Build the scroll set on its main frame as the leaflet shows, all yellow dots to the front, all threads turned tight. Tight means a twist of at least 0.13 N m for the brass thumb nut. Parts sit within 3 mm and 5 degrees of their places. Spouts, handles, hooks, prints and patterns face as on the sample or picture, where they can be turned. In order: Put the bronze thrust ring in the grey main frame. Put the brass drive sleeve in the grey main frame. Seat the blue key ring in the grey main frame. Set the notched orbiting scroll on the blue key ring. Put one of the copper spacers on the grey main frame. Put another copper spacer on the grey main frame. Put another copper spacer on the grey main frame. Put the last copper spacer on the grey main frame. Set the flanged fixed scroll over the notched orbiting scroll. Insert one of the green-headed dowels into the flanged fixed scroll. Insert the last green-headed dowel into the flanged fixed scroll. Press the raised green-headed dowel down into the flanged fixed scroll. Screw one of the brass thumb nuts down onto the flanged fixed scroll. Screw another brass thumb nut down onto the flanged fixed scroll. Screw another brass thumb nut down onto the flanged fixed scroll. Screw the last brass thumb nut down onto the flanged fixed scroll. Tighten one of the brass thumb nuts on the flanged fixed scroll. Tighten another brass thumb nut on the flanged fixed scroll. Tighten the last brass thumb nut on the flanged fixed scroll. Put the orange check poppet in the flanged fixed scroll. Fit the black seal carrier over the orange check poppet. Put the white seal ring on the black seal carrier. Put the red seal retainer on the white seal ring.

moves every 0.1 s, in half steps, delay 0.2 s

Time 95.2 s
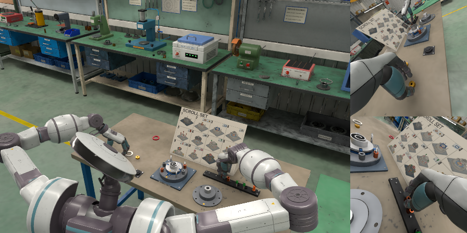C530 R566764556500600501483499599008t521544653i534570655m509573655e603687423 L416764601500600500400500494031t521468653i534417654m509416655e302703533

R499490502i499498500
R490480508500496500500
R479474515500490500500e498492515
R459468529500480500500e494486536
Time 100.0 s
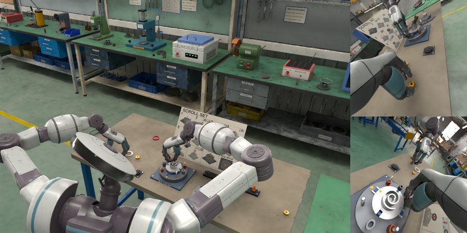C530 R495758582499600505407498535008t521545653i534572655m509573655e583685481 L416764601500600500400500494031t521468653i534417654m509416655e302703533

R500492500t500499500i500502500
R500478500t500495500i500506500m500505500
R501464498t500494500i500506500m500505500
R506450499i500504500m500503500
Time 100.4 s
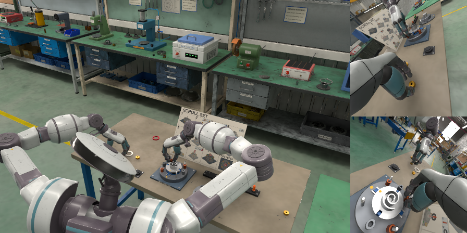C530 R495757582499600505407498535011t521543653i534574655m509575655e583684481 L416764601500600500400500494031t521468653i534417654m509416655e302703533

R513446494
R534452486t501499500
R557468476499502502500
R582486466
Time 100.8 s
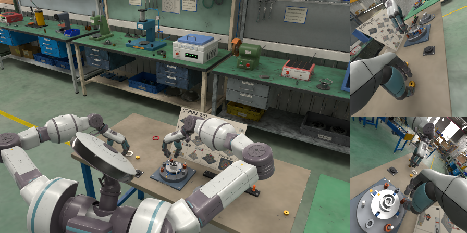C530 R497748581499600505407497535021t521538653i534579655m509579655e583681479 L416764601500600500400500494031t521468653i534417654m509416655e302703533

R595496460497502501500
R603502458
R602504457498502499500e536526433
R601508458498502499500
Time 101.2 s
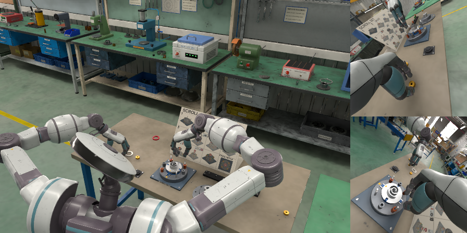C530 R512744575498600505407497537021t521538653i534579655m509579655e590683468 L416764601500600500400500494031t521468653i534417654m509416655e302703533

R601510458498502499500
R602514459497502498500
R601520458497502498500
R598526459
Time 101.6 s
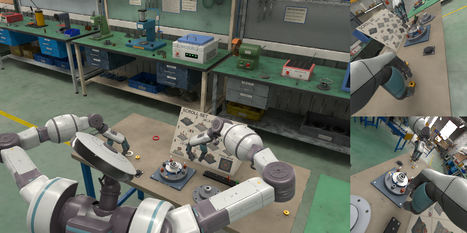C530 R532745567499600504407497538021t521538653i534579654m509579655e597688454 L416764601500600500400500494031t521468653i534417654m509416655e302703533

R598528459497502501500
R598528459
R597528461498502499500e513526452
R585530465497502498500e511528460
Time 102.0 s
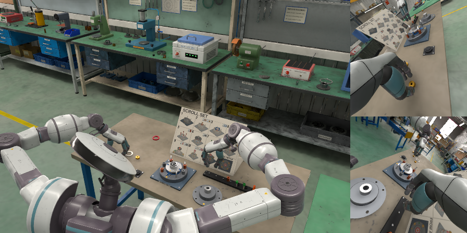C530 R553750559499600503408498539021t521538653i534579654m509579655e602692442 L416764601500600500400500494031t521468653i534417654m509416655e302703533

R566530472e507522474
R541524483498502499500e503508483
R519518493e501504494
R506508499
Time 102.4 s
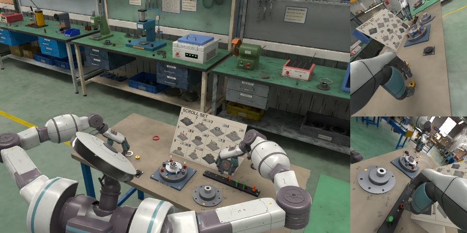C530 R571757551499600501408499540021t521538653i534579654m509579655e604698432 L416764601500600500400500494031t521468653i534417654m509416655e302703533

hold
hold
hold
R500504500
R500510500
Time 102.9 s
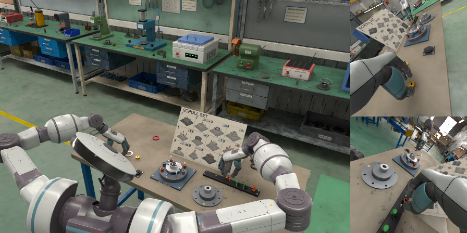C530 R573759550500600501409499541021t521538653i534579654m509579655e604698432 L416764601500600500400500494031t521468653i534417654m509416655e302703533

R500520500498500499500
R500524500
R500522500
R500516500
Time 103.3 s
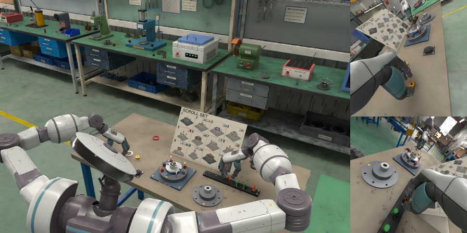C530 R573761550500600501409500541021t521538653i534579654m509579655e604698432 L416764601500600500400500494031t521468653i534417654m509416655e302703533

hold
hold
hold
Rt500503500i500497500m500496500
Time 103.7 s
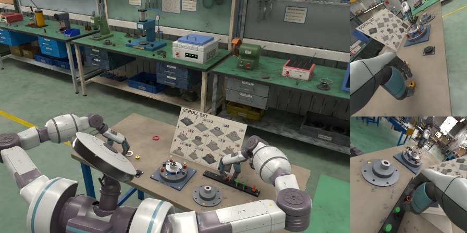C530 R573764550500600500409500541021t521538653i534579654m509579655e604699433 L416764601500600500400500494031t521468653i534417654m509416655e302703533

Rt500505500i500495500m500495500
Rm500494500
Rt500504500i500495500m500494500
Rt500504500i500495500m500494500
Rt500504500i500495500m500494500
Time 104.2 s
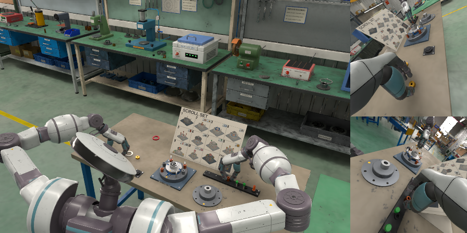C530 R573764550500600501409500541010t522543653i534573655m509573655e604699433 L416764601500600500400500494031t521468653i534417654m509416655e302703533

Rt500499500i500497500m500499499
Rt500504498i500499499m500498498
Rt500508498i499498499m499497498
Rt501509498
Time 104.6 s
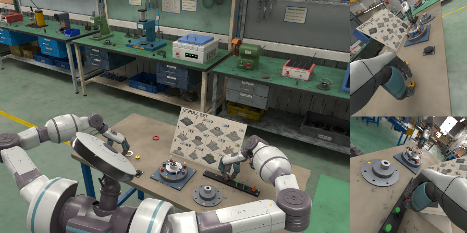C530 R573764550500600501409500541008t522542654i534570655m509570655e604699433 L416764601500600500400500494031t521468653i534417654m509416655e302703533

R500498500t500506498
R500494500m500497499
R494488501500498500500t500504499
R485478502500494500500t500504499m500498499
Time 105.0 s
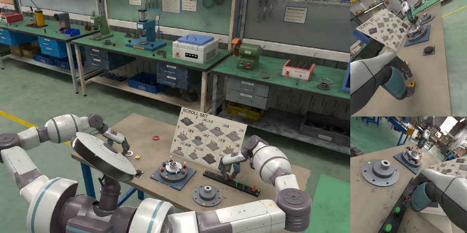C530 R573764550500600500409500541006t522545653i534571655m509570655e604699433 L416764601500600500400500494031t521468653i534417654m509416655e302703533

R464470501500488500500
R441464501500480500500
R419460502500472500500
R406458504500468500500
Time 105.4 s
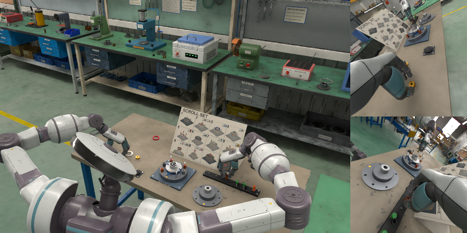C530 R566758550500600501406500533006t522544653i534571655m509570655e604697435 L416764601500600500400500494031t521468653i534417654m509416655e302703533

R402458503500466500500e488480547
R400460502500466500500e485484554
R398466501497466501500
R398470501497464501500
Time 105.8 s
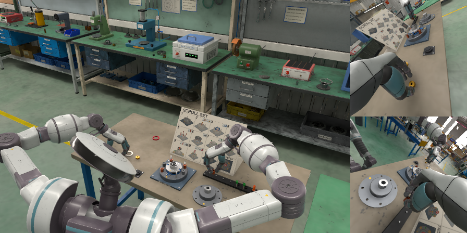C530 R549750551500600501401500514006t522544653i534571655m509570655e602693442 L416764601500600500400500494031t521468653i534417654m509416655e302703533

R397476503499464502500
R397480503500464500500
R397486503500466500500
R397486503499466502500
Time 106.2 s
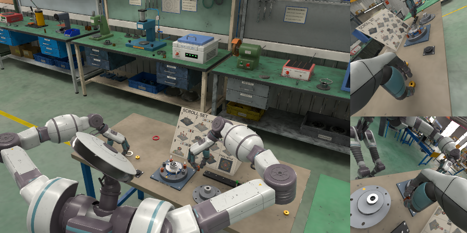C530 R528745551500600501401500489006t522544653i534571655m509570655e597689454 L416764601500600500400500494031t521468653i534417654m509416655e302703533

R405492503499468502500
R421498503499472502500e470498561
R445504502500480500500
R469508500500490500500
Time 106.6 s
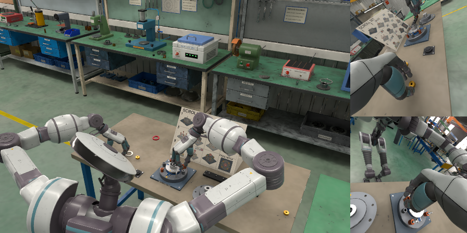C530 R506743551500600501407501464006t522544653i534571655m509570655e589684472 L416764601500600500400500494031t521468653i534417654m509416655e302703533

R488508500
R498504499501498503500
hold
R500500500
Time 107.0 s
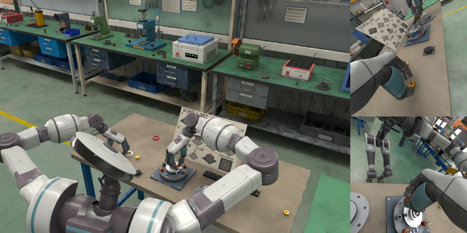C530 R502744551500600501409500459006t522544653i534571655m509570655e587685475 L416764601500600500400500494031t521468653i534417654m509416655e302703533

hold
hold
hold
R500502500497500501500
R499504502494500501500
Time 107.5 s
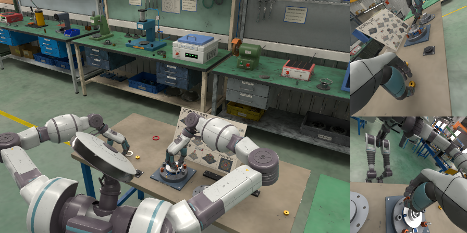C530 R502744551500600501409500459006t522544653i534571655m509570655e587685475 L416764601500600500400500494031t521468653i534417654m509416655e302703533

R499508502493500503500
R499512502
R500518500
R500522500
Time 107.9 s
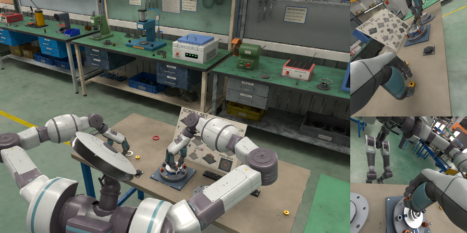C530 R502745551498600497409497459006t522544653i534571655m509570655e587686476 L416764601500600500400500494031t521468653i534417654m509416655e302703533

R500528500
R500532500
R500536500
R500534500
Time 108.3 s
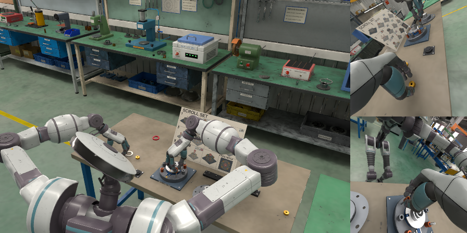C530 R502750551498600497409497459006t522544653i534571655m509570655e587688477 L416764601500600500400500494031t521468653i534417654m509416655e302703533

R500532500
R500524500
R500516500
hold
